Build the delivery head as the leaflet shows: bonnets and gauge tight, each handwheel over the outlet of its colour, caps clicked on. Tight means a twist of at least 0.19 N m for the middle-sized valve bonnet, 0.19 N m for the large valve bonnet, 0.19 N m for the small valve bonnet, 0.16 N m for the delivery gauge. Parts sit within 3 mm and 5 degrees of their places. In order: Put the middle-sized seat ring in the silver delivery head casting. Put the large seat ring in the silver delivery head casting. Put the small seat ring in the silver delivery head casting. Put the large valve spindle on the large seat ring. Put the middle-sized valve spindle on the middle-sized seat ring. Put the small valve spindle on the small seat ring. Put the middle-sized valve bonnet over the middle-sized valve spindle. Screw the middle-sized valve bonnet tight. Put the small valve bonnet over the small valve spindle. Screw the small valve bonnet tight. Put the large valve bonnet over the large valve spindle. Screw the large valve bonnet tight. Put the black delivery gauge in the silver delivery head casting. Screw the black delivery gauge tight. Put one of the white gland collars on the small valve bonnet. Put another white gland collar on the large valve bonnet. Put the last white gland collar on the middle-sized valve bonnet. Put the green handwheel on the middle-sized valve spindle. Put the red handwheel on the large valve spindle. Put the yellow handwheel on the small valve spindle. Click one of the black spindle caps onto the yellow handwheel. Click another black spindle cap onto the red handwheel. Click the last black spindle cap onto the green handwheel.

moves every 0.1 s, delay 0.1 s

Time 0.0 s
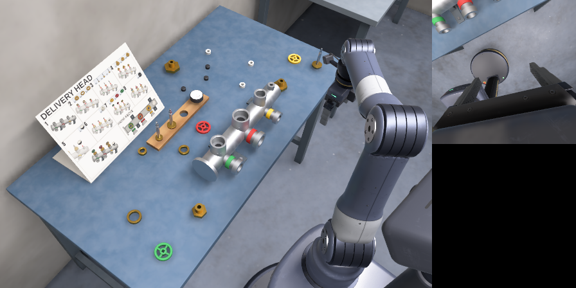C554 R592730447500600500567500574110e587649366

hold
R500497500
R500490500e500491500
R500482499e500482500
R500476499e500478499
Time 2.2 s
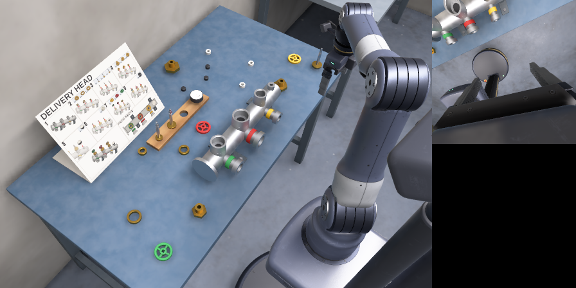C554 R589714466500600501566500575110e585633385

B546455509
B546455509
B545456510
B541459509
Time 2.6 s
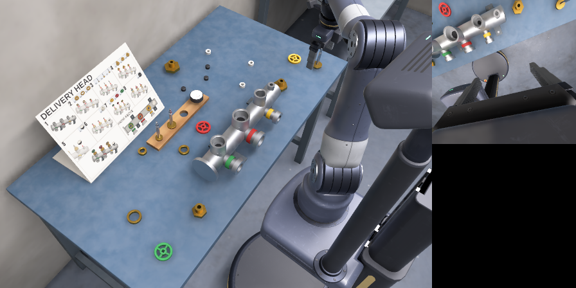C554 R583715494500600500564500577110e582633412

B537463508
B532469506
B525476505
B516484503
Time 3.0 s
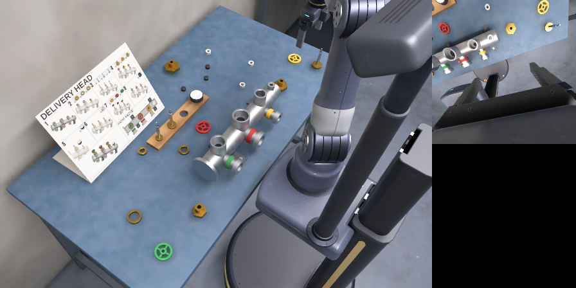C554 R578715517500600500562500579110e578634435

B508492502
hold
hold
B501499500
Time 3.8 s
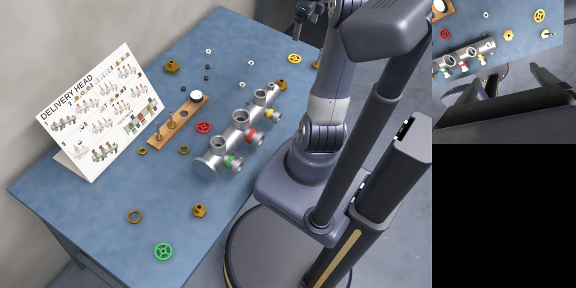C554 R576715524500600500561500579110e577634443

B505495501
B505495501
B505495501
B506494501
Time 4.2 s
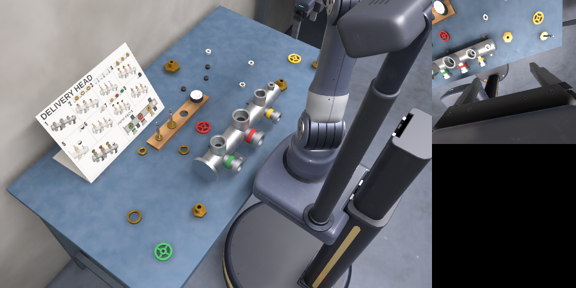C554 R576715526500600500561500579110e577634445

B507494501
B507493502
B507493502
B507493501
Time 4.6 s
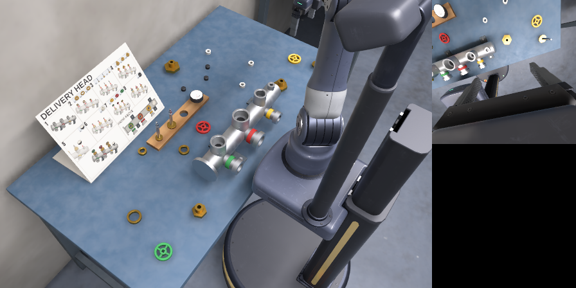C554 R575715530500600500561500580110e576634449

B507493501
B507492502
B508492502
B508492502
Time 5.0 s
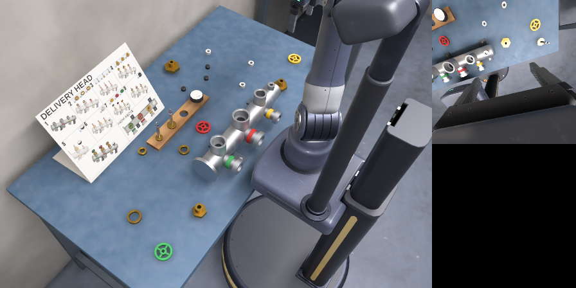C554 R574715535500600500560500580110e575634454

B508493501
B507493501
B507493502
B507493502
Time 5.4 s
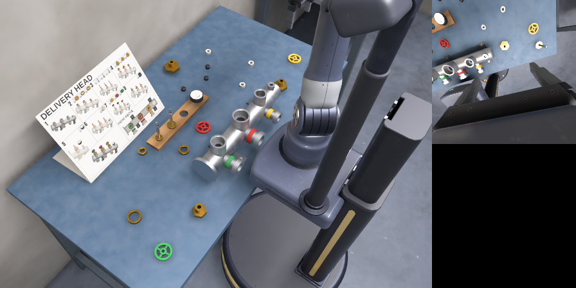C554 R572715540500600500560500580110e574634459

B507493501
B507493501
B506494501
B506495501
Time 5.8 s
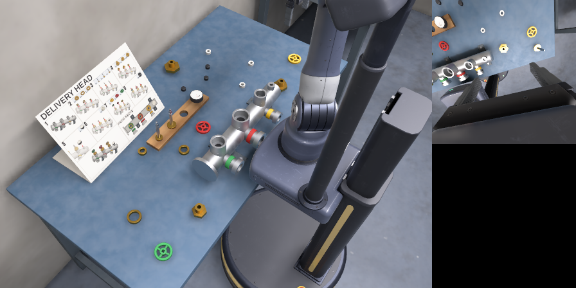C554 R571715543500600500560500580110e574634462

B505495501
B505495501
B504496501
B503497501
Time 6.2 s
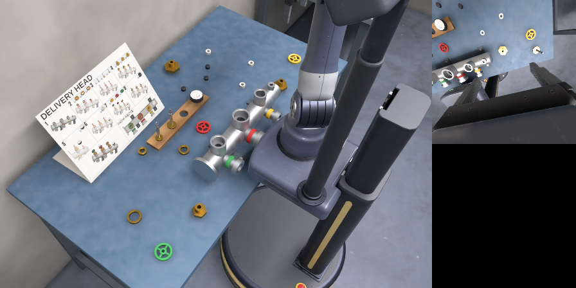C554 R571715546500600500559500580110e573634465

B503497501
B503497500
hold
hold
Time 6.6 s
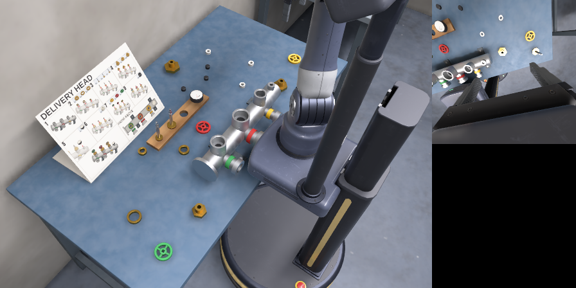C554 R570715548500600500559500581110e573634467

hold
hold
hold
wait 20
R493496493500499500460
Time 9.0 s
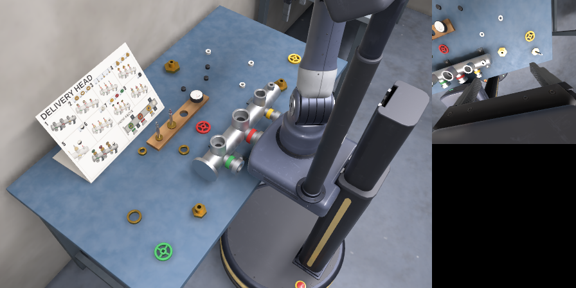C554 R570715548500600500559500581110e573634467

R484494485500497500460
R475502477500495500460
R469513472500494500465
R466520469500493500500
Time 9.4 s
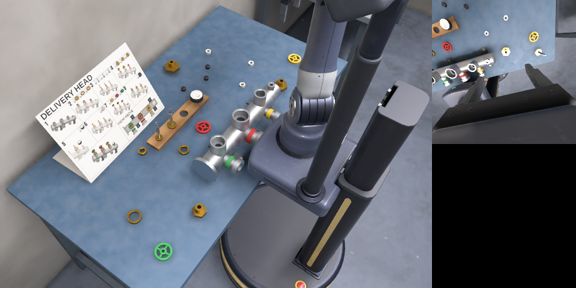C554 R564714543500600500556500583087e572632462

R466523470500492500500
R467524470500491500500
R467525470500491501500
R468525471499490501500
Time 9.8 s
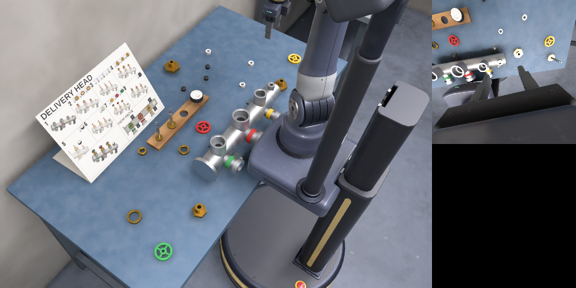C554 R547725528500600501544499590061e571632454

R468526471499490501500
R467526471500490500500
R467526470500490500500
R467526470500489501500
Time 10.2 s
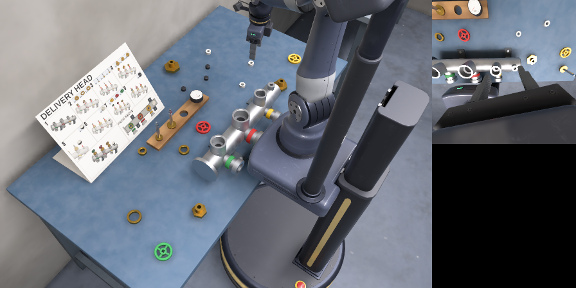C554 R534735516500600500532499595061e569632454

R468525471500489501500
R468525472499489501500
R468526471499490501500
R467526471500490501500
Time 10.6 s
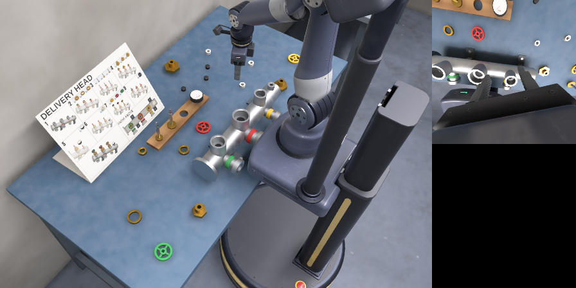C554 R520747503500600500516500599061e563632457

R467526471500489500500
R467526471499489500500
R466526471499490501500
R467525472500490501500
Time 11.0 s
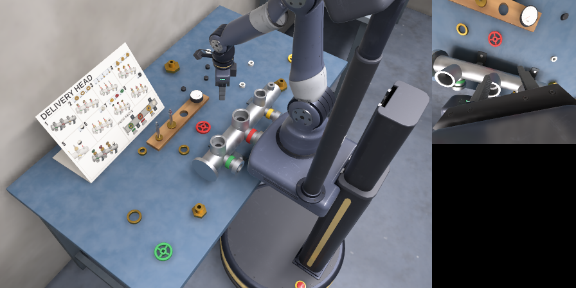C554 R506759490501600500500500600061e551635461

R467526472500490501500
R467526472499491501500
R467527472499491501500
R467528472500491501500
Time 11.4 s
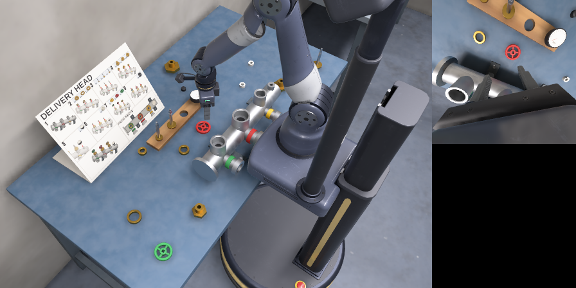C554 R492770477501600500486500599061e535641461

R469529473500492500500
R472529476499494500500
R477528481499495501500
R484525487500496501500
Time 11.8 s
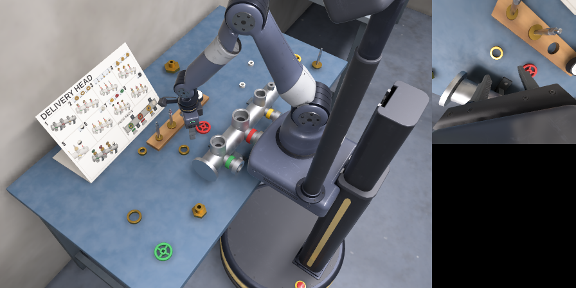C554 R478783465501600500474500597061e519650457

R490522491500497501500
R495517496
R499513499
R501506500
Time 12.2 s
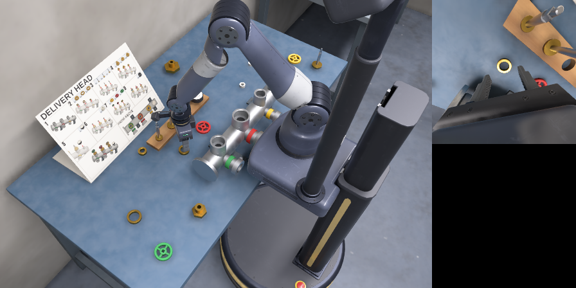C554 R473793461500600500470500595061e509659456

R501502500
hold
hold
R501499501
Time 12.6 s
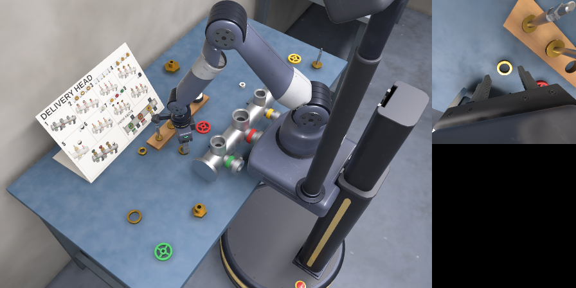C554 R473795461500600500470500595061e508659456

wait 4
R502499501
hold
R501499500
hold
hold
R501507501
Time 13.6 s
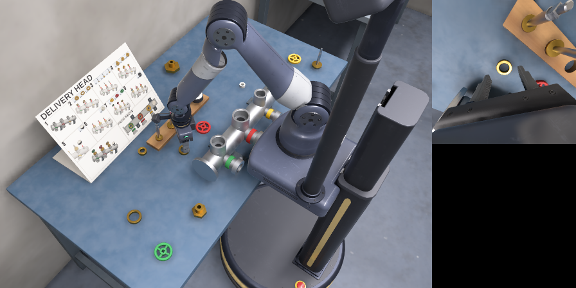C554 R473794461500600500470500595061e509659456

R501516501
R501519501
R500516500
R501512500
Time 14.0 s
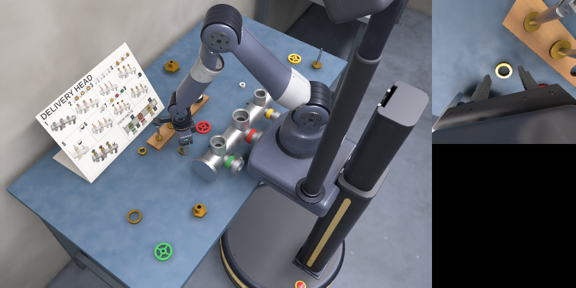C554 R473800461500600500470500595061e505663457

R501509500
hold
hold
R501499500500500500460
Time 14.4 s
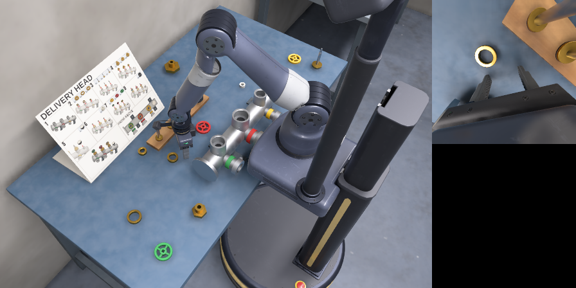C554 R473804461500600500470500595061e502666457

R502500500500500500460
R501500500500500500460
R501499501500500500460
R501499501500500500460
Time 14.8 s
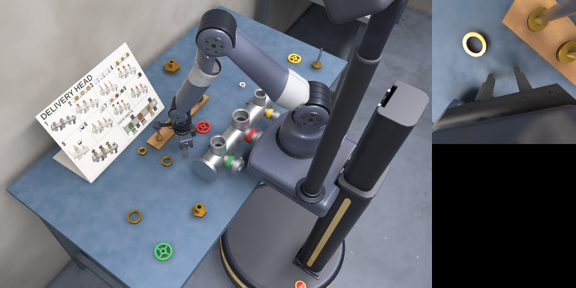C554 R473804461500600500470500595040e502666457

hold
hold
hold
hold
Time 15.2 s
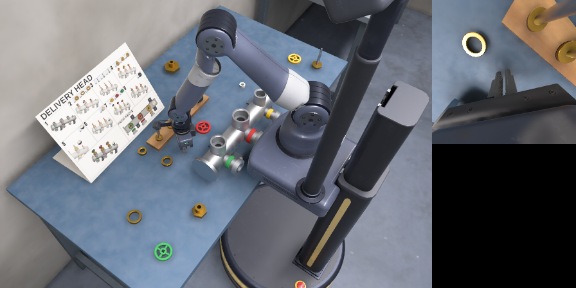C554 R473804461500600500470500595000e502666457

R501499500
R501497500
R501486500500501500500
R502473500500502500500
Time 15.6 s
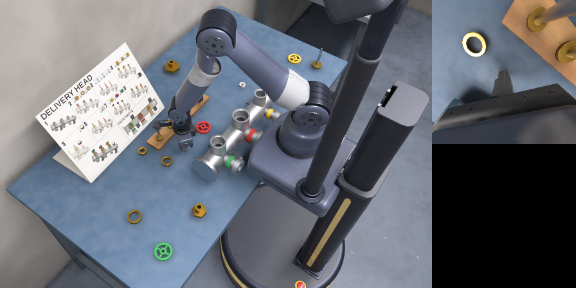C554 R473804461500600500470500595000e503666457

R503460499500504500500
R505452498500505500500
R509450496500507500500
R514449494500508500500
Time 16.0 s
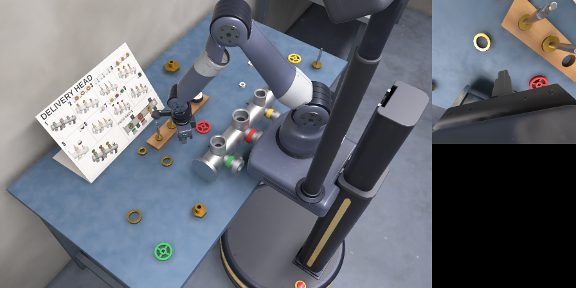C554 R474788461500600500475500597000e513654455

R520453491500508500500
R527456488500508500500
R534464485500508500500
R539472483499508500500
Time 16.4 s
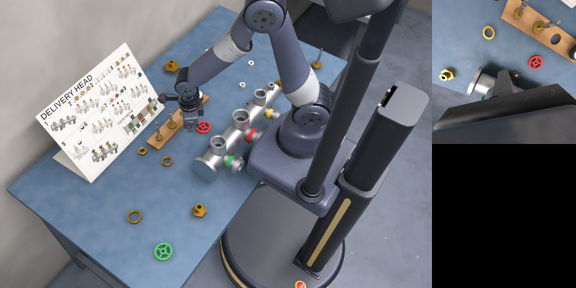C554 R482767457500600500487500599000e533641451

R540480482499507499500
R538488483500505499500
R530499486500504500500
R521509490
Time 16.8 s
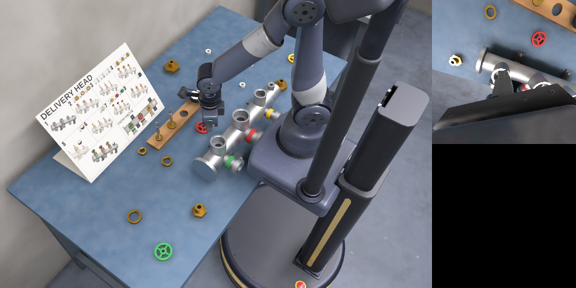C554 R499758449500600500497500600000e552634447

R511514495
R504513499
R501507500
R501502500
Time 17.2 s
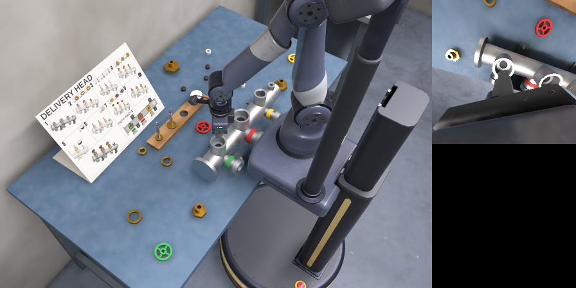C554 R504763446500600500499500600000e552634446

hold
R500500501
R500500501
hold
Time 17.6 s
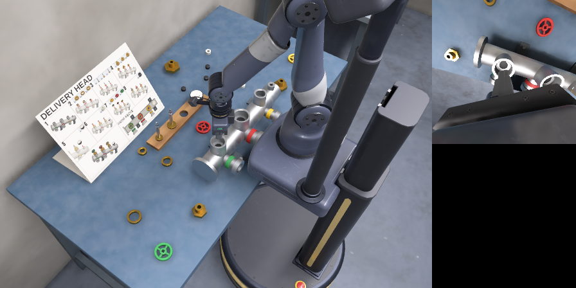C554 R504763446500600500499500600000e551634446

R499499501500501500540
R492494501500503500540
R482490501500506500540
R469497502500509500540
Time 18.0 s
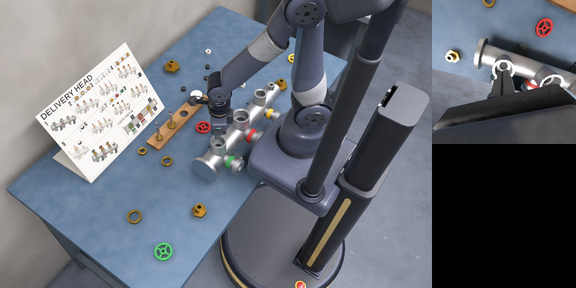C554 R503762446500600500501500600006e551634446

R459508503500512500540
R456515503500514500536
R456518503500516500500
R457521503500517500500
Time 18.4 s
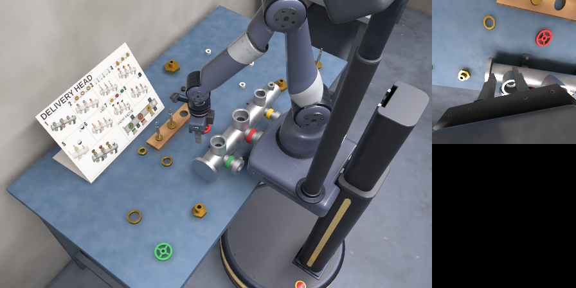C554 R487764447500600500518500598042e538638447

R459524503500517501500
R462527503500516501500
R465530502500516501500
R472532502500513501500
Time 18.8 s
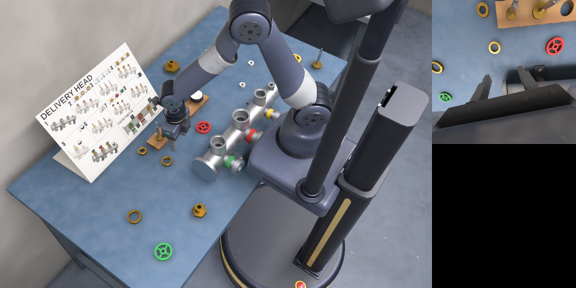C554 R468775448501600500542500591060e519649447

R481531501500510501500
R489528501500507501500
R495524501500504501500
R499518501500502501500
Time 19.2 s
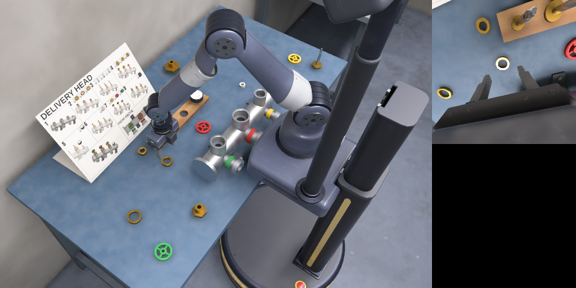C554 R459789448501600500557500582060e506660448

R501512500
R502506500
R501502500
hold
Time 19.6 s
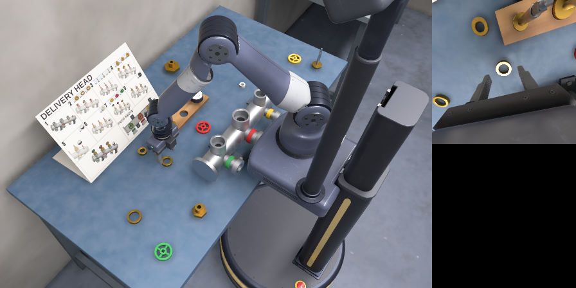C554 R458795448500600500558500581060e503664448

hold
hold
R501507500
R501515500
R501517500
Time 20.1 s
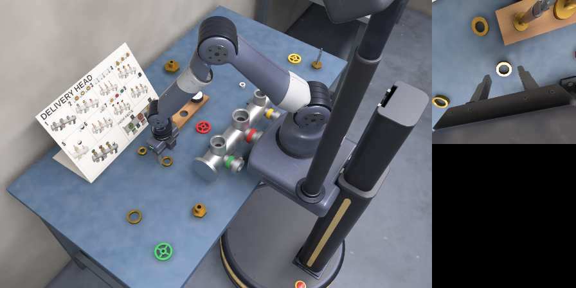C554 R458796448500600500558500581060e502665448

R501515500
R501511500
R501507501
R501503501
